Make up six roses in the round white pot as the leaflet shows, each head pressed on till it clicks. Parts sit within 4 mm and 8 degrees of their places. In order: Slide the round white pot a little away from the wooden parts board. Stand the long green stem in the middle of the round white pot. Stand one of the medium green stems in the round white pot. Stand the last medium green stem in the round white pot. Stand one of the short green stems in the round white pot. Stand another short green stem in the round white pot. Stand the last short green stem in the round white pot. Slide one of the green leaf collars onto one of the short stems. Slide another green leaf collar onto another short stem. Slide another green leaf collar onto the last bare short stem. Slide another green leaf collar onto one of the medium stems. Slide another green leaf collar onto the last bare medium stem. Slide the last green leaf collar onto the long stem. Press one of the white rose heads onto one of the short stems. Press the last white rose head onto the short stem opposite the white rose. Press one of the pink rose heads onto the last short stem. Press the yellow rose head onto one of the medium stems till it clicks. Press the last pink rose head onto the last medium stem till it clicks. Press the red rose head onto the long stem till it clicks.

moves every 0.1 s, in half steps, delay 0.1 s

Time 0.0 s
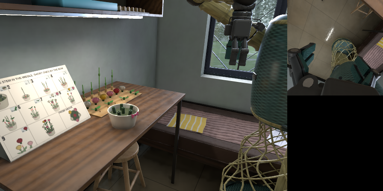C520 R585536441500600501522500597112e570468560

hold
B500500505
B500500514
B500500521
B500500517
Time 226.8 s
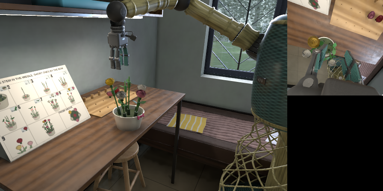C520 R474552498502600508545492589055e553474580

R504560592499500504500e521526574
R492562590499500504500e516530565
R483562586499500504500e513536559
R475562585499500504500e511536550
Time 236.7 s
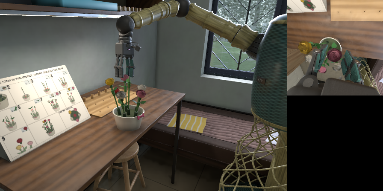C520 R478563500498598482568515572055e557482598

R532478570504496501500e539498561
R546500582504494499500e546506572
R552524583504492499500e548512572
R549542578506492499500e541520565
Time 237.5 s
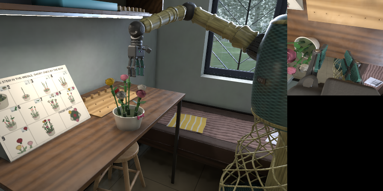C520 R489574535500599489559509580055e573489624

R456548578508490501500e497528510
R450544577508490501500e493524505
R446542577506492501500e490526502
R442540576506492501500e486526498
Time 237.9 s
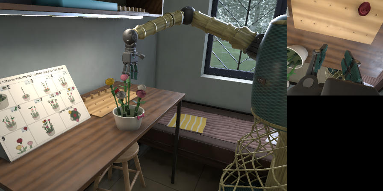C520 R479584553500600494553505585055e572495626

R440538576506494501500e484526496
R440536576506494501500e483528493
R440538576506494501500e481530491
R440540574506494503500
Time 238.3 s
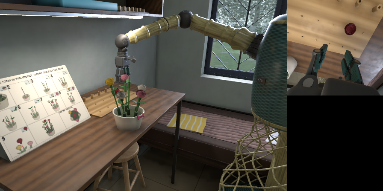C520 R467591568501600497549502587055e569499625

R444540564504496503500
R453540556504496503500
R468536538
R481528519
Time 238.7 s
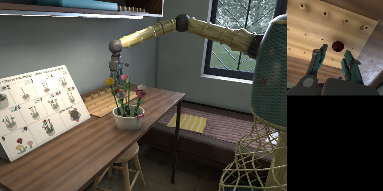C520 R456601582500600499546500589055e564506621

R493516507
R498504500
hold
hold
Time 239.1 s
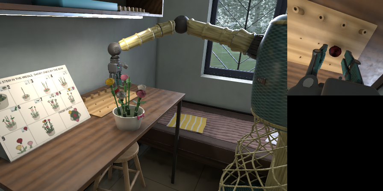C520 R455603583500600500546500589055e563508621

R500512498e498512502
R502528498
R504538501
R502538498
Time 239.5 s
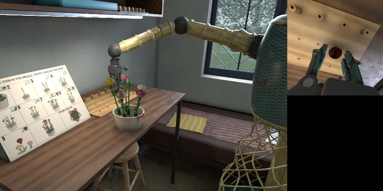C520 R455608583500600500546500589055e562510621

R500532498
R500524498
R502514500
hold
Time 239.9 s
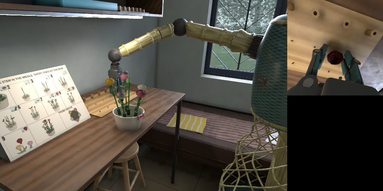C520 R455614583500600500546500589055e561512620

hold
hold
R500498498500500500460
R500498498500500500460
R500498498500500500460
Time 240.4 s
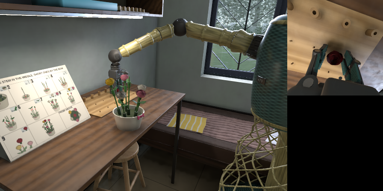C520 R455614583500600500546500589050e561512620

R500498498500500500460
R500496498
R500480498
R502460498e509486507
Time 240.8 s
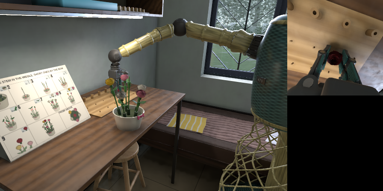C520 R455614583500600500546500589036e561512620

R512446490e514480512
R524440475e518472513
R539436457e524464516
R553434441e526460516
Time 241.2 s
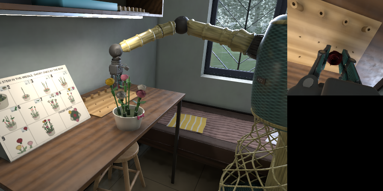C520 R457604581499600500546501589036e564508622

R559436430502500500500e523456510
R558438424e518458503
R555440419e512462498
R551440417e507462491
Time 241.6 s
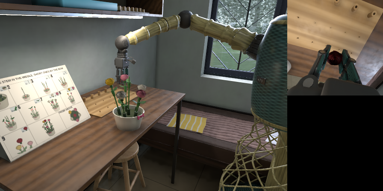C520 R469590567498600501546500589036e570498625

R545442416e502462484
R542442413e497464477
R538444411e492462471
R534444408500500500500e489462466
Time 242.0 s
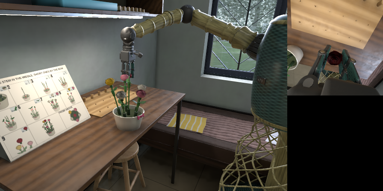C520 R480576547499600501546500589036e570488620

R529442405e486460459
R525444405e483462453
R519446402500500500500e480464446
R515448401e477464440
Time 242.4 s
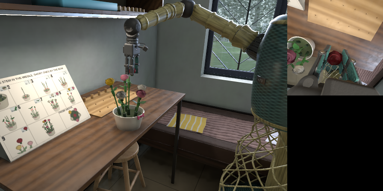C520 R486564526498600501546500589036e567480610

R509450400e475466436
R503450399e474468429
R499454399500500500500e471472423
R493458398e472476421
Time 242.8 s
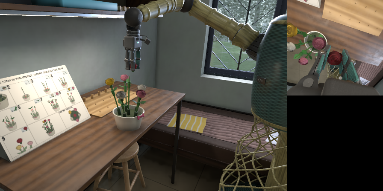C520 R488555508498600501546500589036e563474599

R488470405e473482423
R487482415e475490427
R487498439500500502500e480500448
R491510464
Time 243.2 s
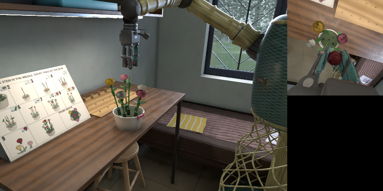C520 R485548485498600501546499589036e556470580

R496510487
hold
R500500500
hold
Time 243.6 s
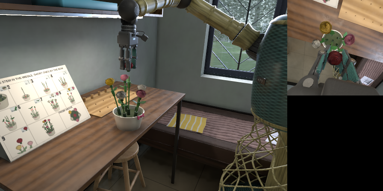C520 R484549483498600501546500589036e555471578

R501500496
R504502486
R508504475
R508508473502500502500
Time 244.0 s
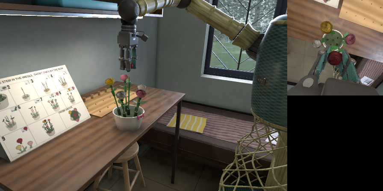C520 R485550481498600501546500589036e554470576

R508512477
R506512487
R503512496
R500512500e495512505
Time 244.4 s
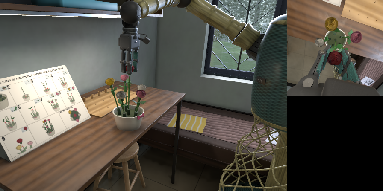C520 R486552477497600502546500589036e554470573

R500512500
hold
hold
hold
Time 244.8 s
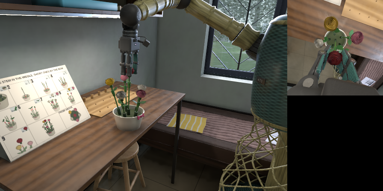C520 R486554477497600502546500589036e553471574

hold
hold
R500500500
R500500500
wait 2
R500506500
R500512500
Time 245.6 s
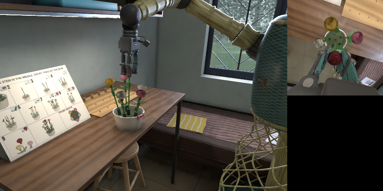C520 R486554477497600502546500589036e553471574

R500516500
R500514500
R500514500
R500518500
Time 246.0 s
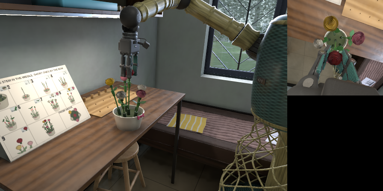C520 R486556477497600502546500589036e552472574

R498518502
hold
R500508502
R500498502
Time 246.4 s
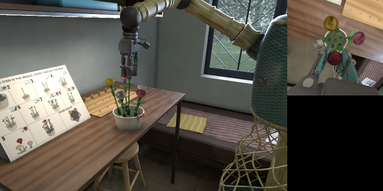C520 R486556477497600501546500589036e553472574

hold
R500498500
hold
hold
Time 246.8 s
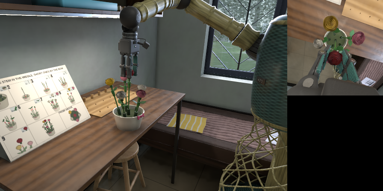C520 R486556477497600501546500589036e553472574

R500498500
R500498500500500500534
hold
hold
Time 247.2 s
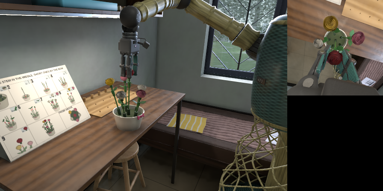C520 R486556477497600501546500589055e553472574

hold
R500498498
R500484500e501498504
R502468502e507492507
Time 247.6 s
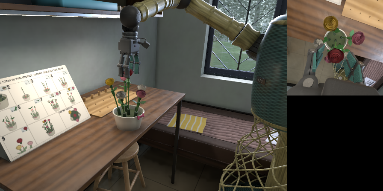C520 R486556477497600502546500589070e553471574

R506454513502500502500e516482515
R512448526501500504500e524476526
R521452550503500507500e533472548
R528464571503500507500e541476565
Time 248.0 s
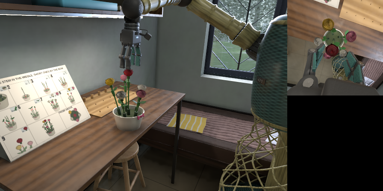C520 R488545483494600503546500589070e558467580

R534486584505500507500e543484575
R534506584505500507500e543492575
R531520574505500507500e536500566
R525524562503500505500e528506555
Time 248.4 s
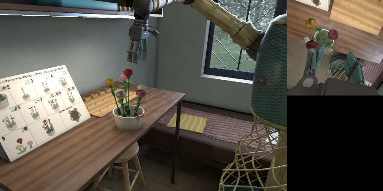C520 R494544499489599505546501589070e565464593

R517522547504500503500e518508539
R510516528
R506510511
hold
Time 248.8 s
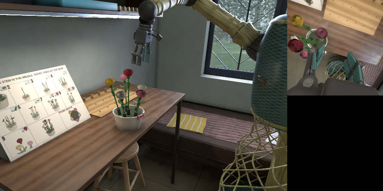C520 R498548508487599507546500589070e570466602

hold
hold
hold
hold
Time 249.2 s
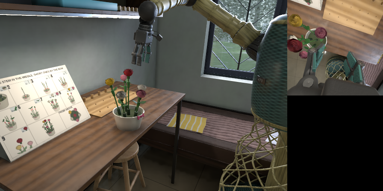C520 R498548508487599507546500589070e570466602

hold
R500500500
hold
hold
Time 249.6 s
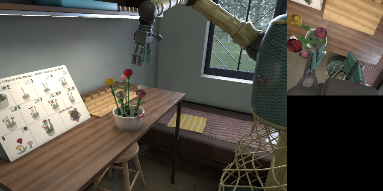C520 R498548508487599507546500589070e570466602

done
